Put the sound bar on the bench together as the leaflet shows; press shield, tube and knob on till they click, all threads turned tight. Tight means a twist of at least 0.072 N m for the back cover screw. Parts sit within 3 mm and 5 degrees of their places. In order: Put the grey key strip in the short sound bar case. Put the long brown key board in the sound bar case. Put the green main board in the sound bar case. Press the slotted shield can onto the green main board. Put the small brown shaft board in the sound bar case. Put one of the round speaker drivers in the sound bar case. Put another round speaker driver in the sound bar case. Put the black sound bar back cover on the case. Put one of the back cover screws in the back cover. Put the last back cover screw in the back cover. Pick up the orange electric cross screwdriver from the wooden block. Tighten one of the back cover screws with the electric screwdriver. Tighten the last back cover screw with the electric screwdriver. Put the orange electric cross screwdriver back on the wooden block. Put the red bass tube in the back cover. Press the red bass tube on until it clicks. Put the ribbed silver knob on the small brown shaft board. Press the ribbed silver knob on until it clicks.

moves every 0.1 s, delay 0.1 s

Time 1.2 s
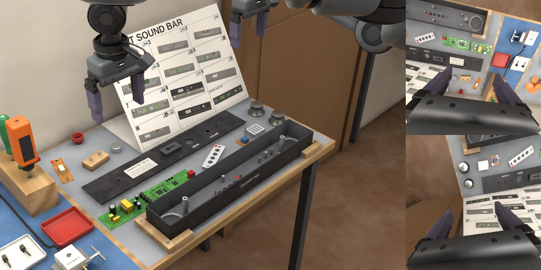C536 R529651574500600500427500431094e599619522 L453646478500600500427500431094e469549412

hold
B503500495
B512499481
B524499463
B533498449
B539497440
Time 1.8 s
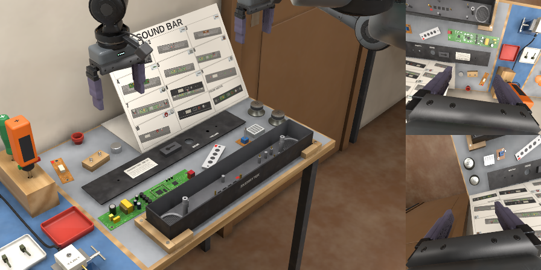C536 R535651585500600500422500437094e600619526 L452646494500600500422500437094e464549423

B540497438
B537497442
B530498452
B520499468
B509499486
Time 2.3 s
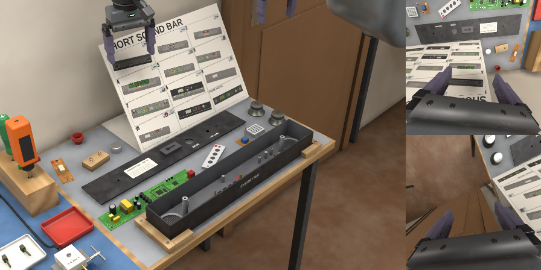C536 R554651612500600500411500455094e606619542 L454646542500600500411500455094e450549471

hold
hold
hold
hold
hold
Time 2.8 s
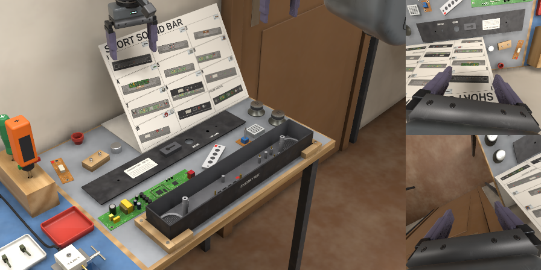C536 R555651613500600500410500456094e607619543 L454646544500600500410500456094e450549476

L505505496500502500500
L512512492500506500500
L521522486500510500500
L528530481500514500460
L532534477500516500460
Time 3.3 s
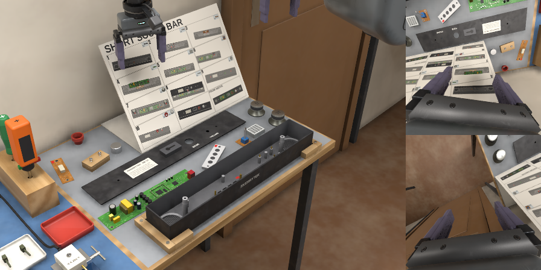C536 R555651614500600500410500456094e607619543 L461653539500600500406500466094e449551475

L533535478500516500460
L534535478500516500500e501513501
L534535477500516500464e502512504
L533534477500517500500e503516505
L533535477500517499500
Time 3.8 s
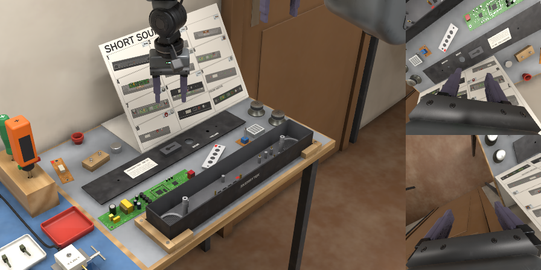C536 R555651614500600500410500456094e607619543 L480672527499600500400499497054e449559475

L534534478500516499500
L534534478500516500500
R500500500 L533534478501516500500
L530532479501515500500e509527504
L522523484500511500500e507523500
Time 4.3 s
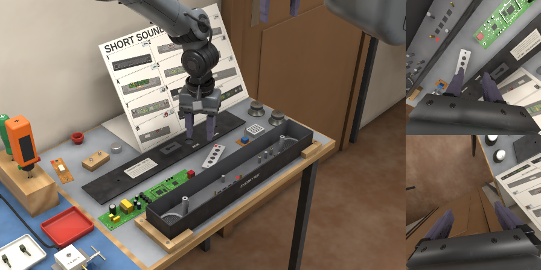C536 R556651613500600500410500456094e607619543 L498691514500600500404500528043e453571479

L514515490500507500500e505514501
L507507496
hold
hold
hold
L499505500
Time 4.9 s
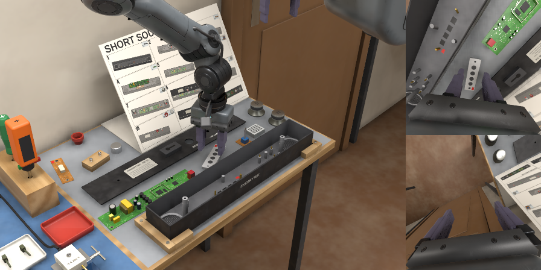C536 R555651613500600500410500456094e607619543 L503697510500600500407500537043e455578480

L499511500
L500518499
L500521500
L500518500
L500512500
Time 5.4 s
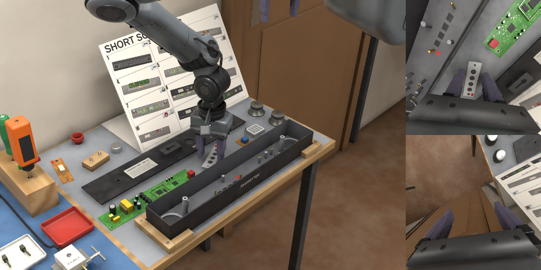C536 R555651613500600500410500456094e607619543 L503704510500600500407500536043e457583480

L500506500
hold
hold
hold
L500500500500501500460
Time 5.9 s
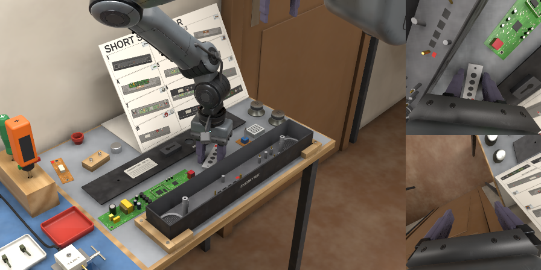C536 R555651613500600500410500456094e607619543 L503707510500600500407500536043e458585481

L500500500500501500460
L500500500500500500460
hold
L500500500500500500462
hold
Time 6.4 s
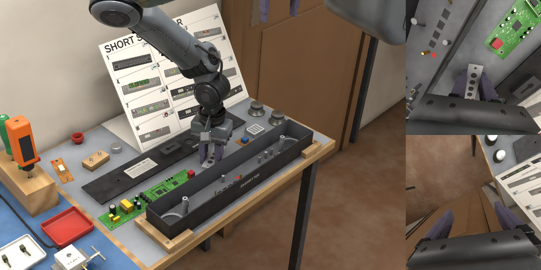C536 R555651613500600500410500456094e607619543 L503707510500600500407500537029e458585481

L500495500
L500488500
L499476500e492485496
L500462499e489477495
L502459493500503500500e488476491
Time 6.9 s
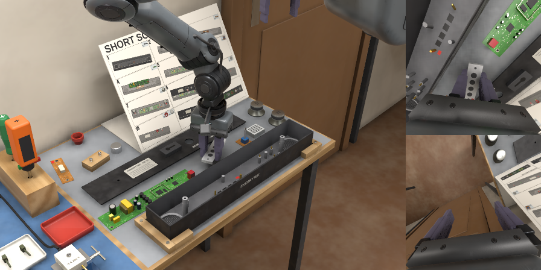C536 R556651613500600500410500456094e607619543 L503699510500600500407500537029e456581480

L505466483499508500500
L510477470499514500500
L513487459500520500500e493501472
L514497454500521499500e496507469
L514505458500519499500e498511470
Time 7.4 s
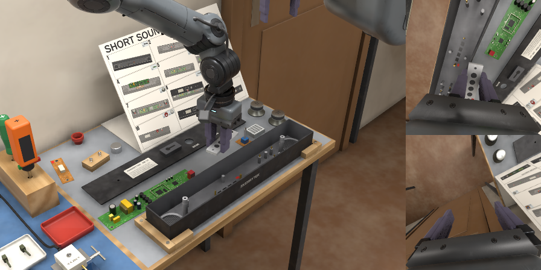C536 R555651613500600500410500456094e607619543 L508686496500600500419500559029e451574471

L510516470500515500500e502517477
L506529483500509500500e505519490
L503533493
L500526498500501500500
L499516500
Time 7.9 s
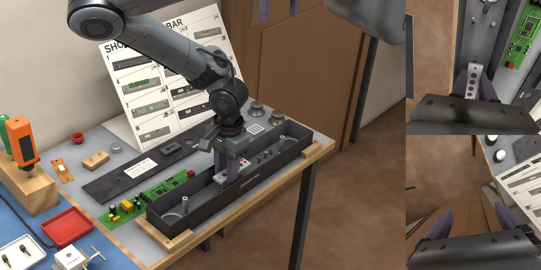C536 R556651613500600500410500456094e607619543 L512698484500600500432500573029e452582462

hold
hold
L500500500
hold
L499500499
L497500497
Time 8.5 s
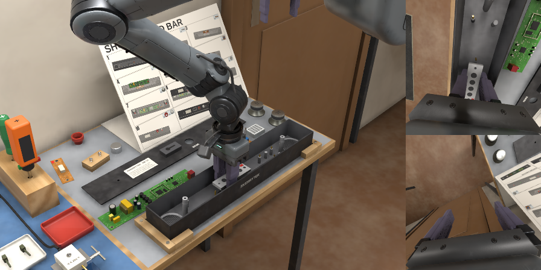C536 R555651613500600500410500456094e607619543 L511701484500600500432500573029e453584462

L496501496e499501489
L496502496e499502486
L496501496e500501490
L497500498
L499502499
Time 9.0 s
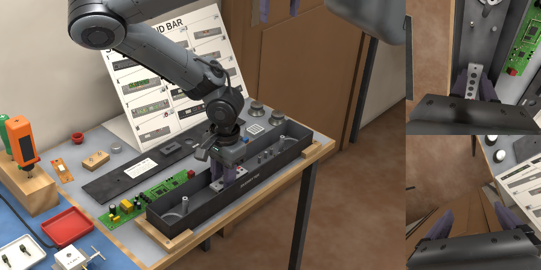C536 R555651613500600500410500456094e607619543 L510701482500600500432500573029e453584458

L500505499
L500508499
L500509500
L500509500
L500508500
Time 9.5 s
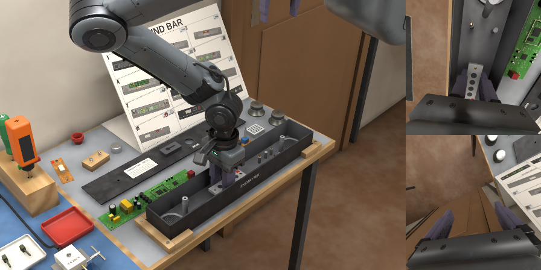C536 R555651613500600500410500456094e607619543 L509704482500600500432500573029e453586458

L500506500
hold
hold
L500501500500500500510
L500501500500500500507
hold
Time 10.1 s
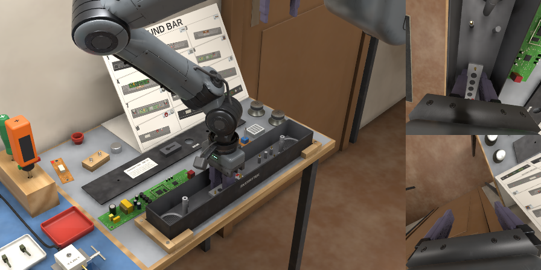C536 R555651613500600500410500456094e607619543 L509706482500600500432500573029e454587458

hold
hold
hold
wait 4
L500492500
L500483500
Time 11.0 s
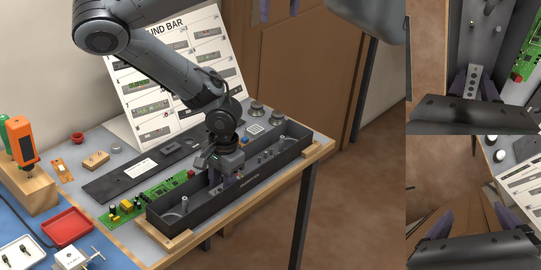C536 R555651613500600500410500456094e607619543 L509706482500600500432500573036e454587458

L499470500
L499459500500499500500e491478491
L493460501500497500500
L486468503500495500500
L473482506500490500500
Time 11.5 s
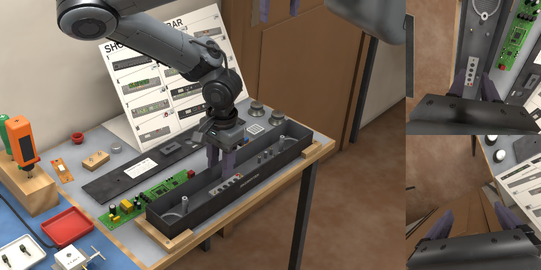C536 R555651613500600500410500456094e607619543 L507688482500600500430500571036e450578453

L461494509500485500500
L453501509499482500500
L451504510499481500488
L450505510500481500500
L450505511501481500500
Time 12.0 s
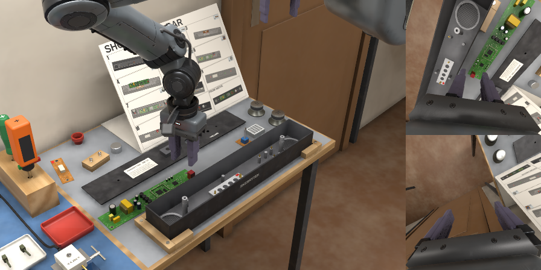C536 R555651613500600500410500456094e607619543 L484686487500600500411500546036e448569442

L450505511500482500500
L450505511500481500500e499496503
L450505511500481501500e499498505
L450505510500481501500e499500507
L451506510500481500500
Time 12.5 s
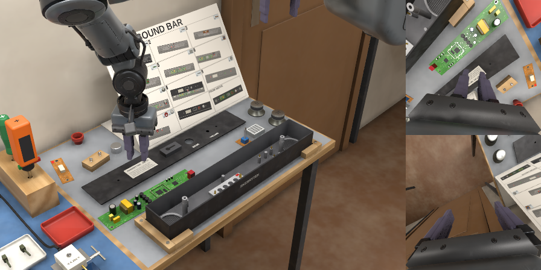C536 R555651613500600500410500456094e607619543 L456689493500600500401500512024e447567441

L450505511500481500500
L450505511500481500500
L450505510500481501500
L451505510500481501500
L451505510500482500500
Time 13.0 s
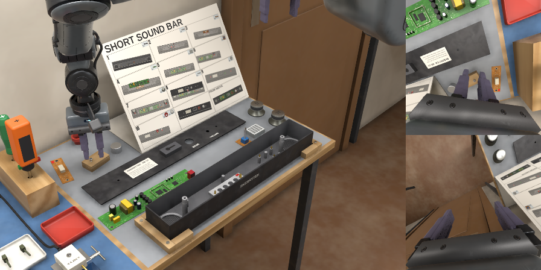C536 R555651613500600500410500456094e607619543 L429692499500600500403500475024e447569449

L454505510500483500500
L460505508500485501500
L474508505500490501500
L487509502500495501500
L495507500
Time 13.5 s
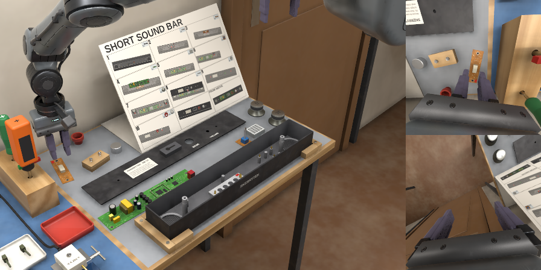C536 R555651613500600500410500456094e607619543 L409696504501600500413501451024e451577463

hold
hold
hold
L500505500
L500511500
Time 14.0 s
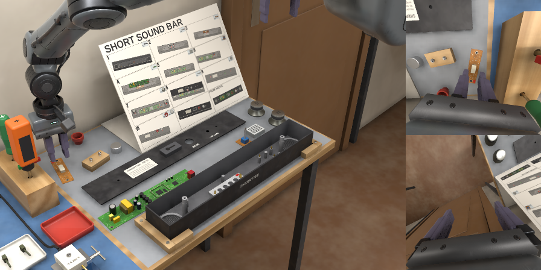C536 R555651613500600500410500456094e607619543 L408697504500600500413500450024e451579465

L501518500
L500521499
L500518500
L500512500
L500506500
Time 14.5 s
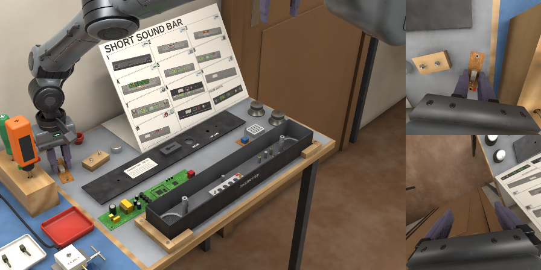C536 R556651613500600500410500456094e607619543 L408706503500600500413500450024e456587471

hold
hold
hold
L500500500500500500476
hold
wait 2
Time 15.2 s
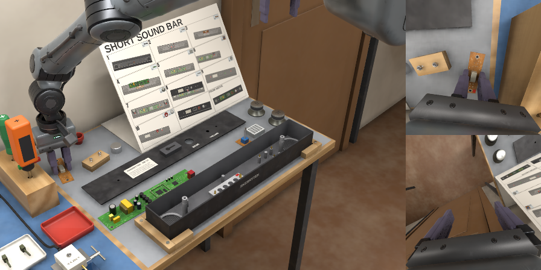C536 R555651613500600500410500456094e607619543 L408707503500600500413500450023e457588472

hold
hold
L500495500
L500488500
L503478499500501500500e485475483
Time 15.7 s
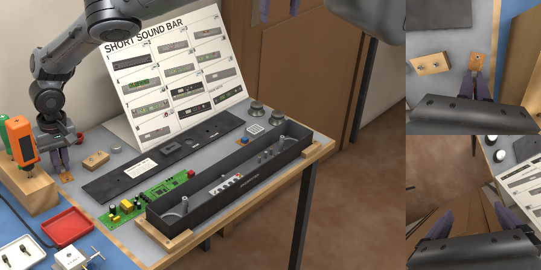C536 R556651613500600500410500456094e607619543 L409706503500600500413500450011e456588471

L512469498500504500500
L525470496500509500500
L539479494500514499500
L550488493500517499500
L553492493500519499500
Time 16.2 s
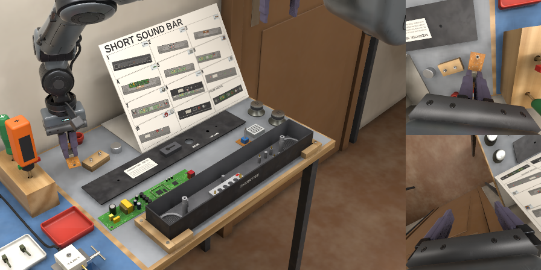C536 R555651613500600500410500456094e607619543 L419693502499600500408499462011e448572455

L553492493500519499500
L553493493500519499500
L553493493500519500500e499492490
L553493493500519500500e500495493
L553493493500519499500e500497495
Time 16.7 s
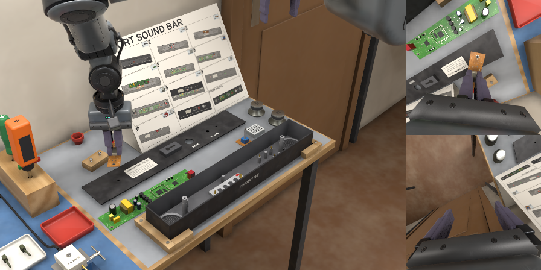C536 R556651613500600500410500456094e607619543 L448688497499600500400499497011e447567444

L553494492499519499500e500500498
L553493493500519500500e500502501
L553493493500518500500
L552493493500518499500
L551493493500519499500
